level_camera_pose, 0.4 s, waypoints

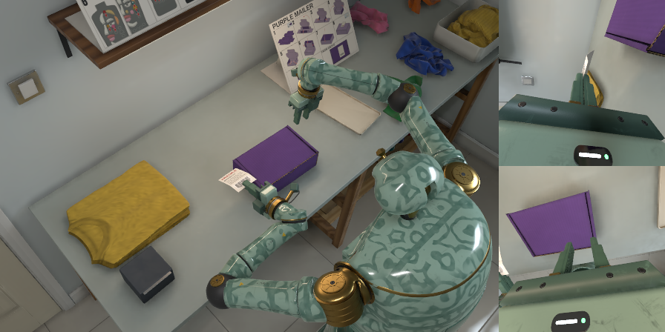R 178 1210 1111, -8 100 -1, 77 7 63, 32. L -5 1255 864, -65 20 73, 13 98 -15, 0. Base. Camera 1422, 0 80 60, 100 0 0
R544802528492600499577507563032 L499814466435520573513598485000 B500500500

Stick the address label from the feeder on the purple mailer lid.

R545802528 L522814495436517575511599487000
